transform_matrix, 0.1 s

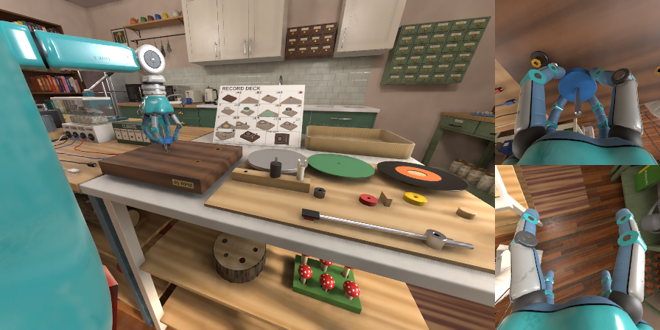R 437 -390 215, 47 -12 -87, -47 -87 -14, 126, tips 0 -73 123, 72 0 123, 0 72 123, -72 0 123. L 305 635 94, 0 -1 -100, 80 -60 1, 51, tips 0 32 123, 32 0 123, 0 -32 123, -32 0 123. Base. Head 47 23. Camera 140 67 225, 63 67 -39, 73 -69 0
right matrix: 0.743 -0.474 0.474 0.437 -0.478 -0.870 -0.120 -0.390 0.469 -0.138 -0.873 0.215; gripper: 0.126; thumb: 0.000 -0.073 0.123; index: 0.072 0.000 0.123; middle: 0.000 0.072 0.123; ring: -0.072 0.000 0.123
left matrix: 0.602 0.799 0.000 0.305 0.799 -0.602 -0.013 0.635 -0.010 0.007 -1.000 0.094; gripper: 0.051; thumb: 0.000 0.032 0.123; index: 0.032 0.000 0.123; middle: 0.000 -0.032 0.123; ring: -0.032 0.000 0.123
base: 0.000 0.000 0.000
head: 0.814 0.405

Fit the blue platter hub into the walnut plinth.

left matrix: 0.601 0.799 0.001 0.305 0.799 -0.601 -0.013 0.634 -0.010 0.009 -1.000 0.086; gripper: 0.036; thumb: 0.000 0.021 0.119; index: 0.015 0.000 0.118; middle: 0.000 -0.015 0.117; ring: -0.015 0.000 0.118
head: 0.811 0.405
